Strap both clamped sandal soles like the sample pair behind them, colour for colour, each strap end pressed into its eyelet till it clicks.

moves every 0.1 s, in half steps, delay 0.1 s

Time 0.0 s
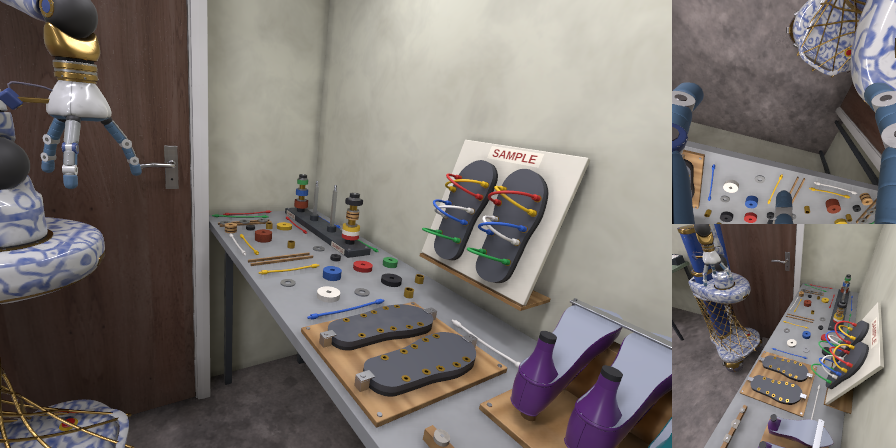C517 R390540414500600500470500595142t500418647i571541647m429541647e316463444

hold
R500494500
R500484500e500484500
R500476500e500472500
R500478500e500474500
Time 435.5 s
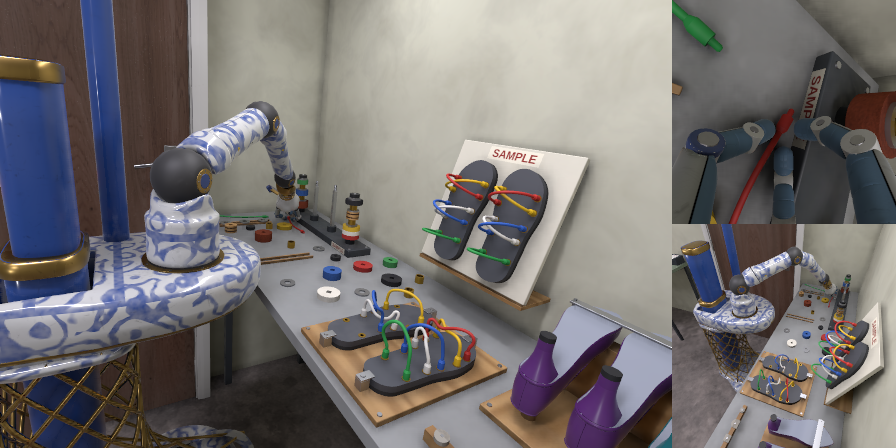C517 R460612613502575566588467535020t500482646i516509647m484509646e449515508

R502504499t500502500i498498500m502499500
R502506499t500504500i496497500m504498500
hold
R500506500t500503501i495498500m504498500
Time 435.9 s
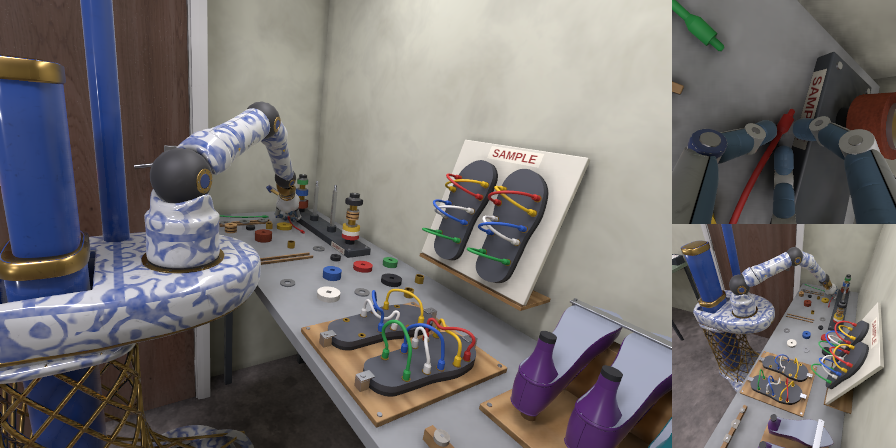C517 R460612613502575566588467535016t500485646i515508647m486508646e449516508

Rt500503501i495498500m504498500
Rt500503501i495498500m504498500
R502504499t500504501i495497500m504497500
R502500499t500504501i495497500m504497500
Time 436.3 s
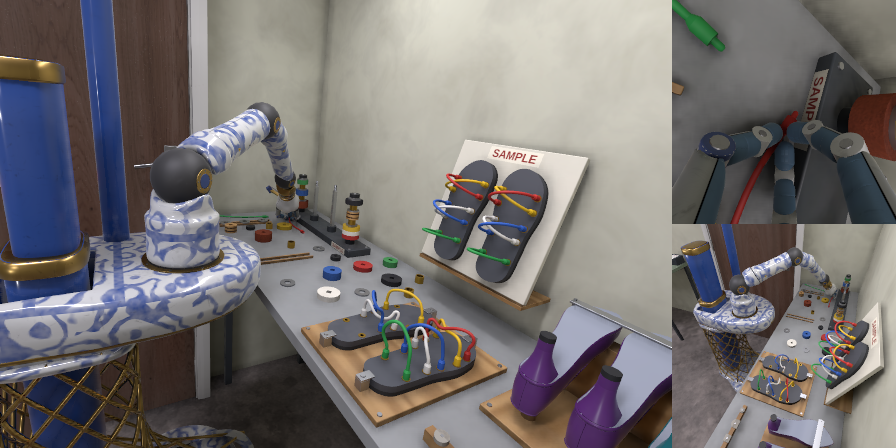C517 R460612613502575566588467535006t500490646i509506647m490507647e449516508

R499482496t500505500i499499500m505496500
R496458495t500507499i500500499m506496499
R494442492t500508498m508495498
R492444491t500511494i489493494m513492492
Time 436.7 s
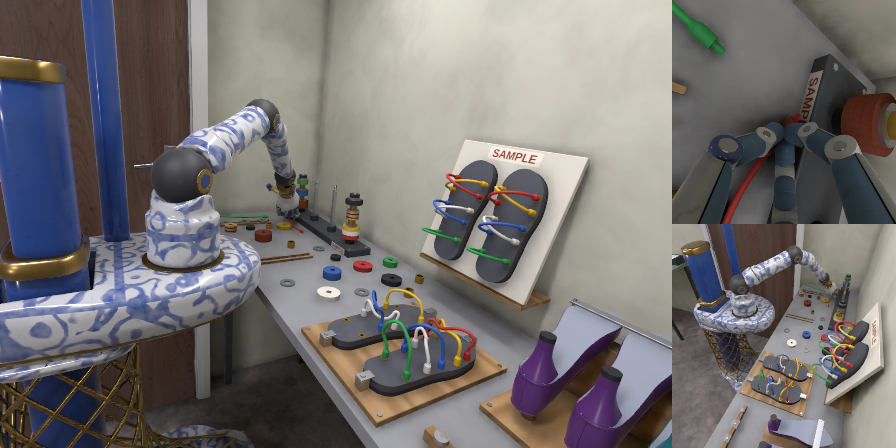C517 R460609613502575566588467535003t500492649i508505647m491506649e449512507

R496464495t500524484i472483479m529481476
Rt500535472i461477461m540475457
Rt500537468i461477455m543473450
Ri464477457
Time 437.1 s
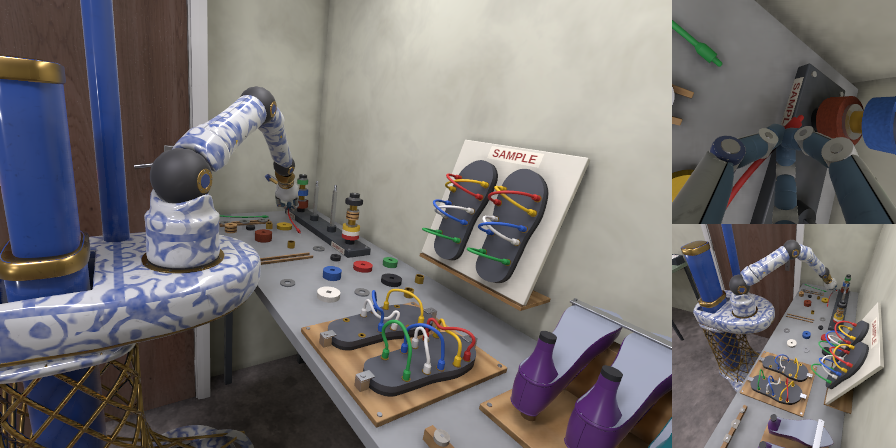C517 R459601611502575566588467535000t500494648i502503645m492506649e447507505

Rt500537469
R500498497
R504478489
R509450477
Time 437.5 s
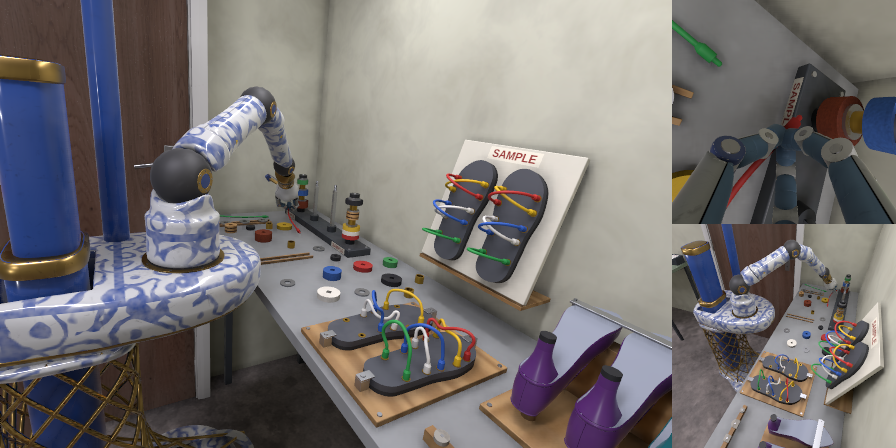C517 R459601611502575566588467535000t500494648i502503645m493506648e447506505

R517432455497506500500
R524428434494514499500
R529430422493522501500
R531434415490528500500
